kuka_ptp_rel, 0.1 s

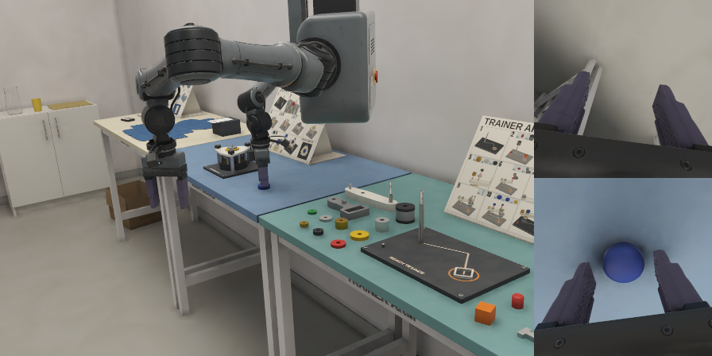R joints 84 60 -117 126 -65 -21 133, 314 -278 28, 0 0 -100, -34 94 0, 62. L joints 120 65 -129 125 -74 4 56, 379 340 172, 0 0 -100, 100 -1 0, 67. Torso joints 473. Base. Camera -188 1470 601, 26 -92 -30, -97 -25 -7

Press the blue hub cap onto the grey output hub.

R: PTP_REL {A1 -0.60, A2 -0.22, A3 -0.12, A4 -0.58, A5 0.60, A6 -0.35, A7 -0.47}
